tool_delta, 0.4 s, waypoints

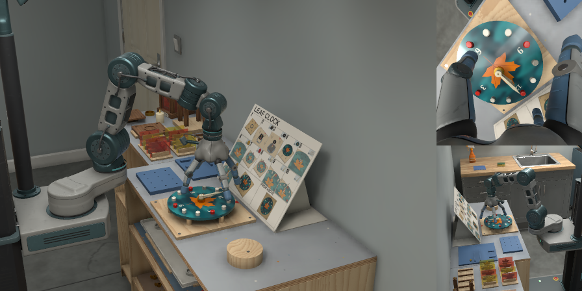R -22 788 1615, -3 100 -1, 91 3 42, 160, tips 0 -92 158, 123 0 140, 0 92 158, -122 0 139. Base. Camera 871, 0 38 93, 100 0 0

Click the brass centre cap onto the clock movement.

R564502501500500467468t500521500i501500499m500479500r499500499 B500500500
